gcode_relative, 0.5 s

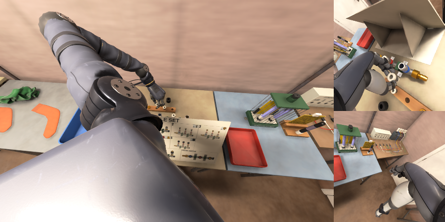R 475 -354 538, 0 0 -100, 100 0 0, 96, tips 15 -12 123, 21 106 124, 4 106 125, -13 107 122, -28 104 102. L 265 435 157, 0 0 -100, -28 96 0, 17, tips 14 -29 124, 24 -61 126, 6 -62 125, -10 -42 58, -22 -41 52. Base. Head 57 58. Camera 87 57 734, 29 44 -85, 83 -55 0

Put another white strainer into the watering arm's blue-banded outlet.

T2 G91 G1 X-11.7 Y-38.4 Z0.8 A0.1 B-0.5 C-1.3 S2.2
T2 M100 (ring) -0.5 -0.5 -1.0
T2 M100 (little) -0.3 -1.0 -0.6
